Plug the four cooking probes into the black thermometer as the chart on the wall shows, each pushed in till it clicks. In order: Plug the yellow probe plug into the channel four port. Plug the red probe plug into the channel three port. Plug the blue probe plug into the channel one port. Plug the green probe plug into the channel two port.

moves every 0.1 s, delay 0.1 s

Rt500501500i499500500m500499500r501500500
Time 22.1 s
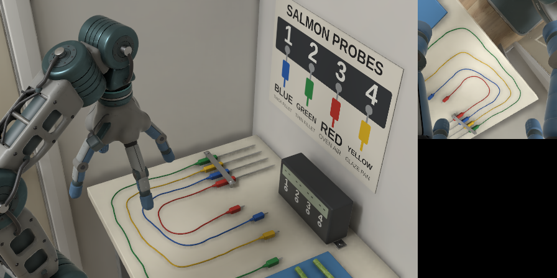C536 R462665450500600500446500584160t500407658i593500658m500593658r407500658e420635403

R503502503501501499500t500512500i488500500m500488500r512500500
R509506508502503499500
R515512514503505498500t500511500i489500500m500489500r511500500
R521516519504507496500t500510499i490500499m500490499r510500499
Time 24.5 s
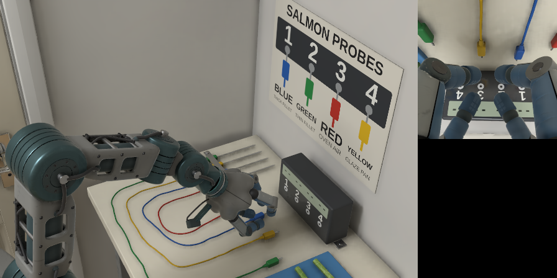C536 R530717477562573529515452587026t500478656i523500656m500523656r477500656e440635420

R504505498502502497500t500496502i503500502m500502502r498500502
hold
hold
Rm500502501r498500501
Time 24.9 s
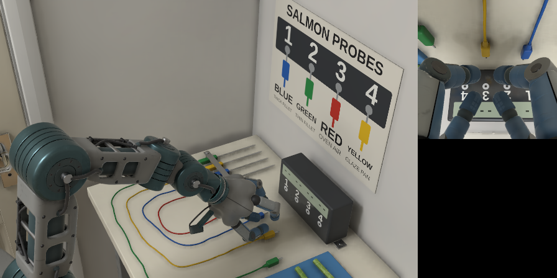C536 R531718476564571529516450585031t500474658i525500657m500525657r475500657e440635420

hold
R501501500
R503507500501500500500
R506513500
R506517500500499500500
R506517501
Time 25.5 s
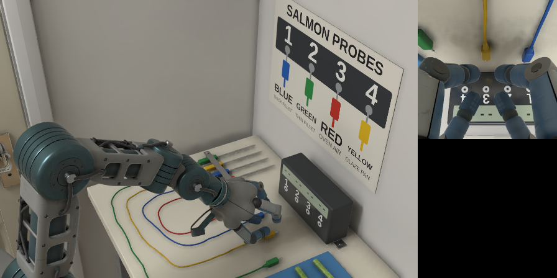C536 R533722477564571530516450585032t500474658i525500657m500525657r475500658e443636422

R503515501
R502512501
R500507500
R500504500t500506500i495500500m500495500r505500500
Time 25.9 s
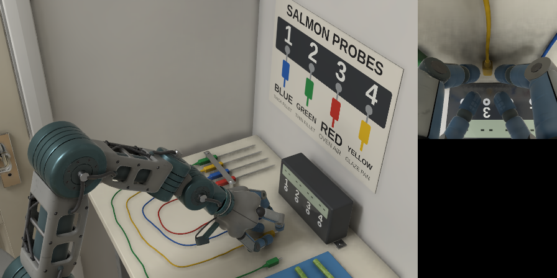C536 R534728477564571530515450585032t500474658i525500657m500525658r475500658e446637424

R500503500
R500503500t500506500i495500500m500495500r505500500
R500503500t500505500i495500500m500495500r505500500
Rt500505498i493500497m500494497r506500497
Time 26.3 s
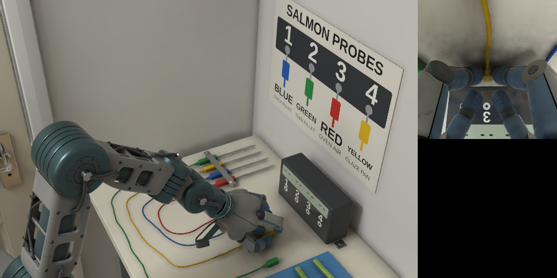C536 R534729477564571530515450585022t500480658i521500658m500521658r479500658e447638425

Rt500511494i483500491m500484491r516500491
R500500500t500516490i475500485m500478486r522500486
Rt500513492i479500488m500485491r515500491
Rt500512494i481500490m500490495r510500495
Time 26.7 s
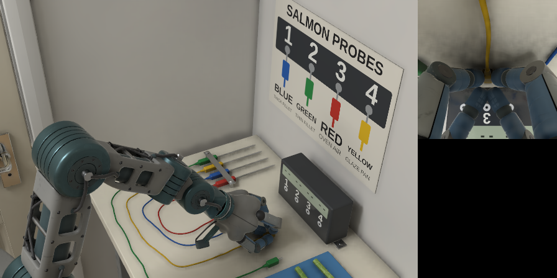C536 R534729477564571530515450585008t500483656i519500657m500510652r490500652e447638425

Rt500513494i479500488m500489494r511500494
Rt500514492i477500486m500487492r513500492
Rt500514493i477500487
R501497500m500488493r512500493
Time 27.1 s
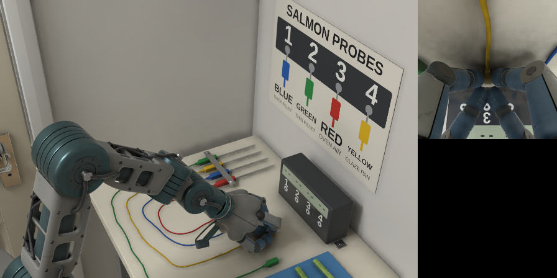C536 R534729477564571530515450585008t500483656i519500657m500509652r491500652e447638425

R501492500t500513493i478500487
R505485497
R511479494500499500500
R521481489500499501500
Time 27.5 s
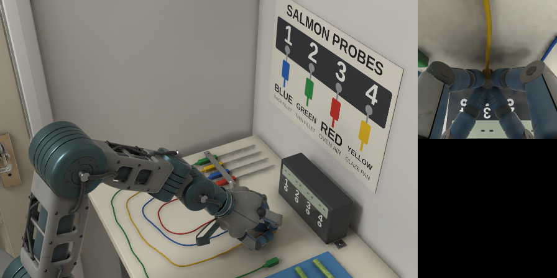C536 R535725476564571530515450585008t500483656i519500657m500509652r491500652e446637422

R532485487500498502500
R535492490
R532498495500498501500
R523501500
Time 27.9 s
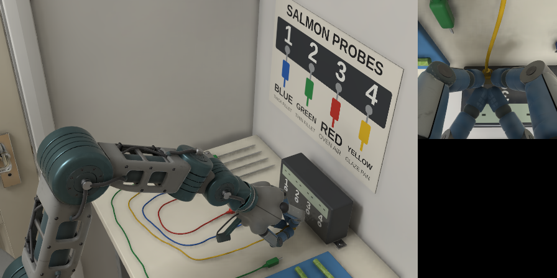C536 R548720472562572532514451586008t500483656i519500657m500509652r491500652e453639422

R515501502
R508500502
hold
hold
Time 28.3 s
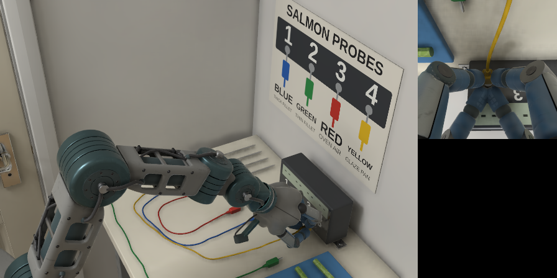C536 R554720473561572532513451586008t500483656i519500657m500509652r491500652e456641423

hold
R501502502
R503504503500501499500t500515492i475500484m500485490r515500490
R505503504t500517491i471500482m500482488r518500488
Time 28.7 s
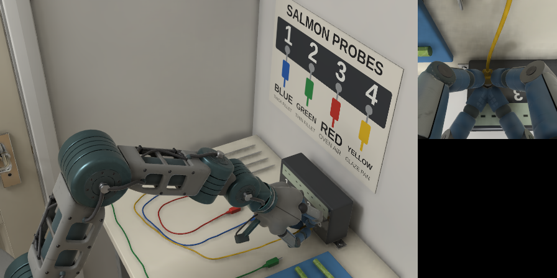C536 R554721473562572532513450586008t500483656i519500656m500509652r491500652e456641424

R506501504t500518490i471500481m500481487r519500487
R507500503
R508501503500500499500
R508500504501500498500
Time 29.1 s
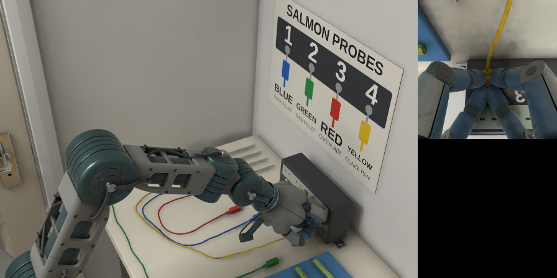C536 R557721474562572532513450586007t500483656i518500656m500509652r491500652e458642425

R509500505502500497500
R510500505502500497500
R511499506502500496500
R510500506
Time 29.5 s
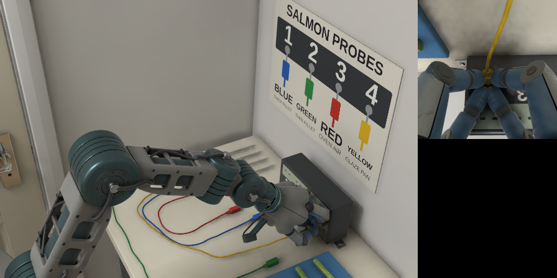C536 R559721476564569533512449585007t500483656i518500656m500509652r491500652e460643426

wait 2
R506500503t500509495i485500492m500490494r510500494
R504500503t500499500i500500501m500499500r501500500
R502500502t500498500i502500500m500502500r498500500
R500500501t500496500i504500500m500504500r496500500
